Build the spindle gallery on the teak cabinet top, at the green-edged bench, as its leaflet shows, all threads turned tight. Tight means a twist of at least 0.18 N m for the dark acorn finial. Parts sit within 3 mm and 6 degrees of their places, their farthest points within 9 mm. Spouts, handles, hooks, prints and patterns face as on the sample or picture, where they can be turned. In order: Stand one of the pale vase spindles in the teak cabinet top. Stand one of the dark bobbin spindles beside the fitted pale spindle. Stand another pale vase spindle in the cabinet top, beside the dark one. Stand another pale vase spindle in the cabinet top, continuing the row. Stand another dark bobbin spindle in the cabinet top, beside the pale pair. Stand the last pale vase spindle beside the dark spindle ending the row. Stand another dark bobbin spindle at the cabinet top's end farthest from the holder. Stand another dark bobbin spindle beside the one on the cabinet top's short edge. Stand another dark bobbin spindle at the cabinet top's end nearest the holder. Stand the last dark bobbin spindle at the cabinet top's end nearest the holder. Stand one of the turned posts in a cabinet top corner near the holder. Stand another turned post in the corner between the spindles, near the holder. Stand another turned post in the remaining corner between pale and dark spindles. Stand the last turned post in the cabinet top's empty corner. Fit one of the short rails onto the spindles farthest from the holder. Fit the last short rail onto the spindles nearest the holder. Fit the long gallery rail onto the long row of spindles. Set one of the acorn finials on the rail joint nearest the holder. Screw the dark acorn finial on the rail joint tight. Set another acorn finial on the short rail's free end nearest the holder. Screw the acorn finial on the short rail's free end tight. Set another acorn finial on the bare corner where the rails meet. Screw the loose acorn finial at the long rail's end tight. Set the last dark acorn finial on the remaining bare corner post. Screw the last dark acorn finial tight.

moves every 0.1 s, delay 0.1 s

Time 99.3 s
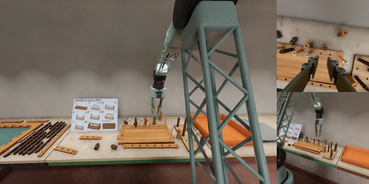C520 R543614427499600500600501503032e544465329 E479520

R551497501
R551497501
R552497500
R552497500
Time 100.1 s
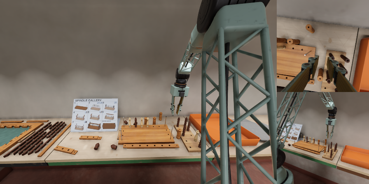C520 R585611427498600500600502503032e563466329 E479520

R516512500
R505508500
R501503500
hold
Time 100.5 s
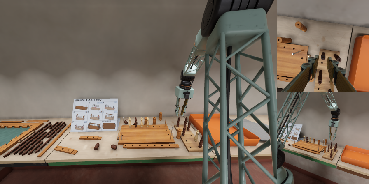C520 R594616427499600500600501503032e567468332 E479520

hold
R500505500
R500510500
R500514501
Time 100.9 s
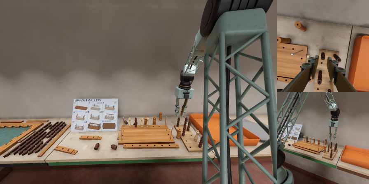C520 R594616428500600500600500503032e567468332 E479520

R500515500
R500514500
R500512500
R500507500
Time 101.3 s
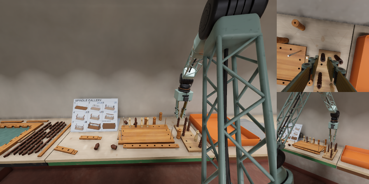C520 R594622427500600500600500503032e567470335 E479520

hold
R500500500
R500500500500500499468
hold
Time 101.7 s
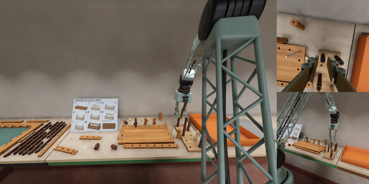C520 R594624428500600500600500503032e568470336 E479520

hold
hold
hold
hold
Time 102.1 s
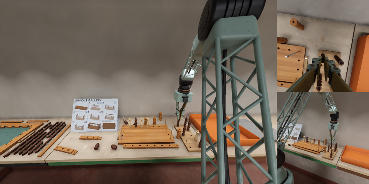C520 R594624428501600500600499503009e567470336 E479520

R500499500
R500492500
R500483500
R500470500
R499460500
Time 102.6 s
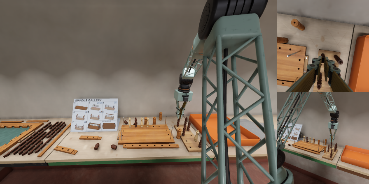C520 R594621428501600500600499503008e567469334 E479520

R492453500
R483453500
R472458501
R463464501
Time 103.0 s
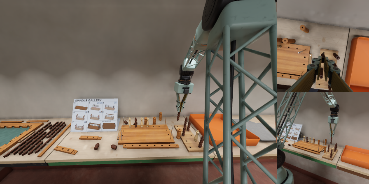C520 R592605428501600501600499503008e563464325 E479520

R456473501
R452478500
R449483500500500502500
R448487500
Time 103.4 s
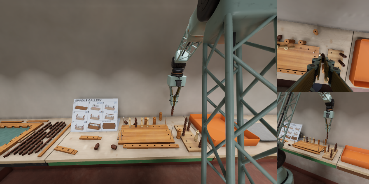C520 R573590428502600500600498503008e555461319 E479520

R447495500
R447503500
R452517500
R459531500
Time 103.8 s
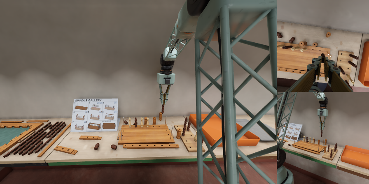C520 R552586427502600500600498503008e547459317 E479520

R469543501
R478548500
R487550500
R493546499
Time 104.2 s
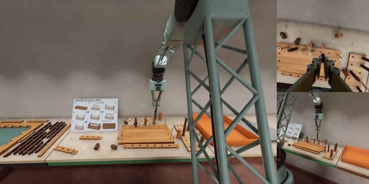C520 R539599428502600500600498503008e542462324 E479520

R497536500
R499524500
R500512500
hold
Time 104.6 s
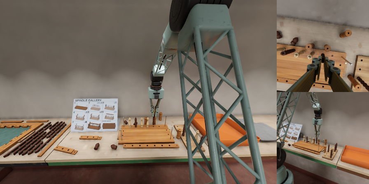C520 R536617428500600500600500503008e541466331 E479520

hold
hold
R500505499
R500511499
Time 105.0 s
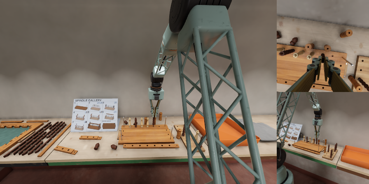C520 R536618427500600500600500503008e541466331 E479520

R500514500
R500514500
R499513500
R499514500
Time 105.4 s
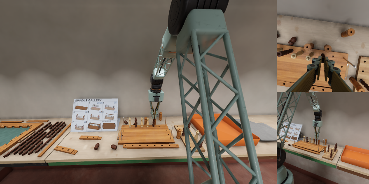C520 R536623427500600500600500503008e541467333 E479520

R500511500
R500510500
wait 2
R500507500
R500504500
R500502500
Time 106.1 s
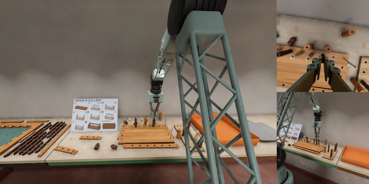C520 R536624428500600500600500503008e541468334 E479520

R500501500500500500510
R500500500500500500505
hold
hold
R500500500500500500518
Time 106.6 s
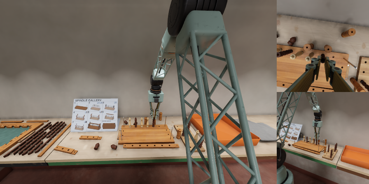C520 R536624428500600500600500503014e541467334 E479520

R500493500
R502486499
R512480493
R524481487
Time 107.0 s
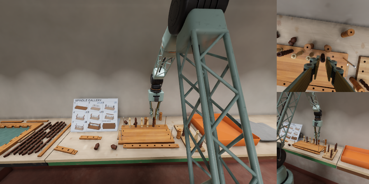C520 R536621427500600500600500503029e541466332 E479520

R536486480
R543494477
R546499476
R546500475
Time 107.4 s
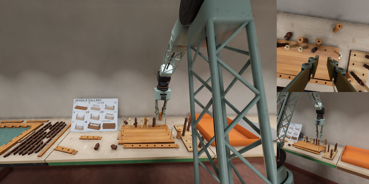C520 R550616420500600501600500503032e547462323 E479520

R547500476
R547500476
R546500475
R546500475
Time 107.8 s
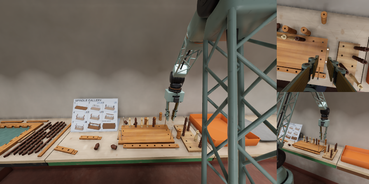C520 R569615410499600501600501503032e555459316 E479520

R546500475
R546501476
R547500476
R546500476
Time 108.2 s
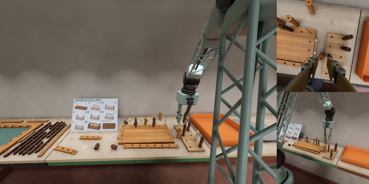C520 R589615399498600501600502503032e562458310 E479520

R544500477
R540500479
R531500484
R520500490
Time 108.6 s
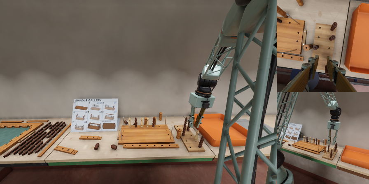C520 R607615389498600501600502503032e569457305 E479520

R510500496
hold
hold
hold
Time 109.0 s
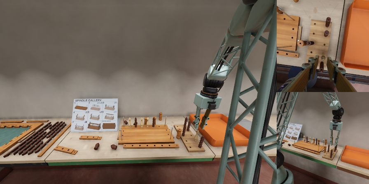C520 R612615387499600501600501503032e570457304 E479520

R500505500
R500510500
R501514501
R500515500
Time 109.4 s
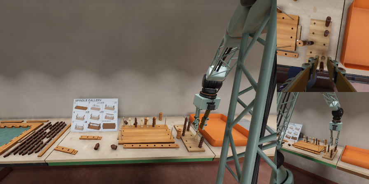C520 R612617387500600500600500503032e571457306 E479520

R500515500
R500512500
R500507500
R500503500
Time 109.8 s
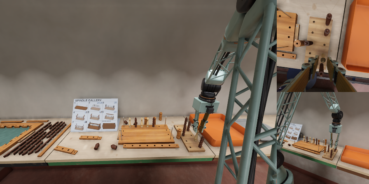C520 R612623387500600500600500503032e573459309 E479520

hold
hold
R500500500500500500468
hold
hold
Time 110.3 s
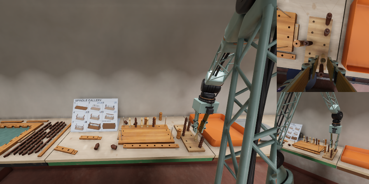C520 R612624387500600500600500503031e573459310 E479520

hold
hold
hold
R500498500
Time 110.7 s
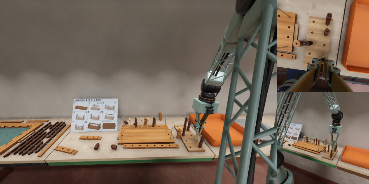C520 R612624387500600500600500503008e573459310 E479520

R500491500
R500481500
R500467500
R499456501
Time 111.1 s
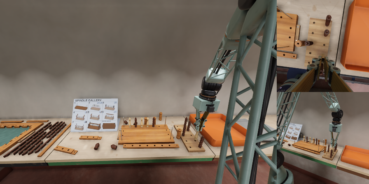C520 R612619387500600500600500503008e571458307 E479520

R494449503
R488449507
R478455515
R468464522
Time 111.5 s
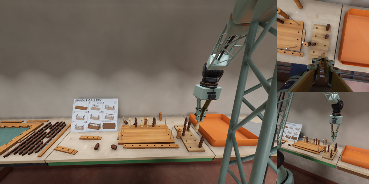C520 R609597389501600501600499503008e565454297 E479520

R460479528
R455492530499500501500
R453503531
R452509531
